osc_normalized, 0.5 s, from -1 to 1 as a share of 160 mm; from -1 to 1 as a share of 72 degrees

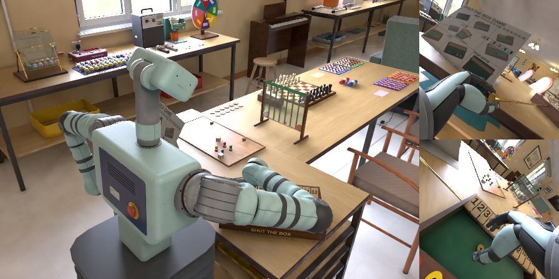R 438 -17 107, 0 1 -100, 79 61 0, 57, tips 13 4 104, 20 74 105, 6 74 105. L 223 394 45, 60 -77 -22, -79 -61 0, 14, tips 13 -27 104, 20 -54 105, 5 -53 105. Base. Camera -421 -702 973, 59 63 -50, 73 -68 1

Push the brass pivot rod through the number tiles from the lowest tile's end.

[0.047, -0.774, -0.153, 0.000, 0.000, 0.000, -0.44, 0.000, 0.000, 0.000, 0.000, 0.000, 0.000, 0.000, 0.000, 0.000, 0.247, -0.325, -0.004, 0.000, 0.000, 0.000, 0.99, 0.000, -0.013, -0.001, -0.004, 0.006, 0.005, 0.001, 0.006, 0.000, 0.000, 0.000, 0.000]
